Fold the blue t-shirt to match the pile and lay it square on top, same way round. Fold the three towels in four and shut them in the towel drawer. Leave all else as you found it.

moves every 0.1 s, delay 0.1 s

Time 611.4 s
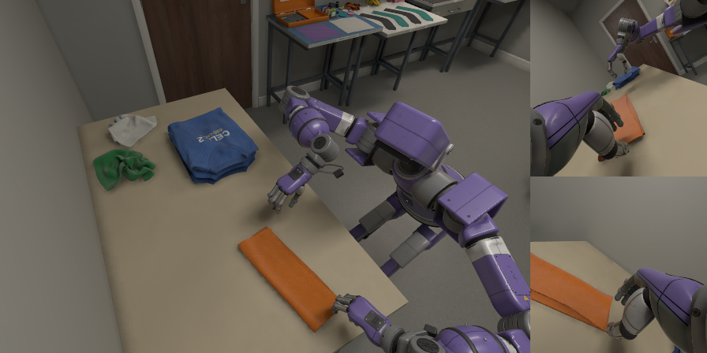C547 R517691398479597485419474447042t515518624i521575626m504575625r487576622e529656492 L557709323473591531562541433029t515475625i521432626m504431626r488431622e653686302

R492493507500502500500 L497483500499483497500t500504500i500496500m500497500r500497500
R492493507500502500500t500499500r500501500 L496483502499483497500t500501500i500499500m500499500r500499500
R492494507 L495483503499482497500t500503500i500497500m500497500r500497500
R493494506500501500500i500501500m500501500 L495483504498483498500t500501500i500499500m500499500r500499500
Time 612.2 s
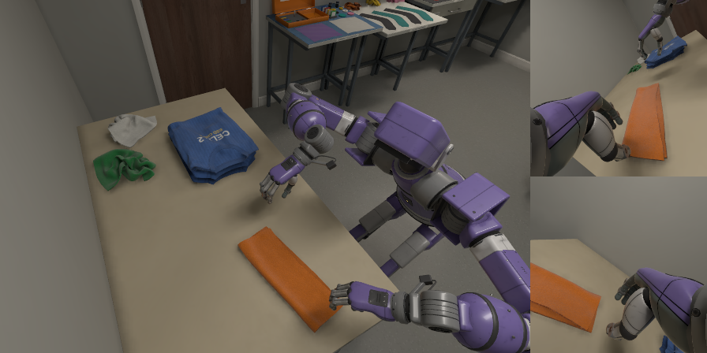C547 R511686403478597486417474451044t515517624i521577626m504577625r487577622e531656497 L553696324470594514588533467039t515480625i521426626m504426626r488426622e659679302

R493495504 L490482513499483498500t501503500i500498500m500498500r500498500
R494495503500501501500i500501500m500501500 L488482515499483498500t501501500
R494497502500502500500 L487483516499484497500t500502500i500498500m500498500r500498500
R495498501 L488484516499485497500
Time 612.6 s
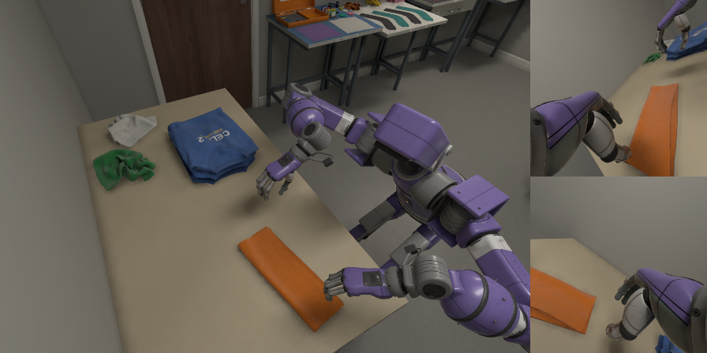C547 R508684405477596487416474453045t515517624i521577626m504577626r487578622e531657498 L549688330472596504595528491043t515482625i521424626m504424626r488424622e653675301

R496498500500501500500 L490488514499488498500t500502500r500498500
R498499500 L493492511499492499500
L496496506
L499498502500499500500
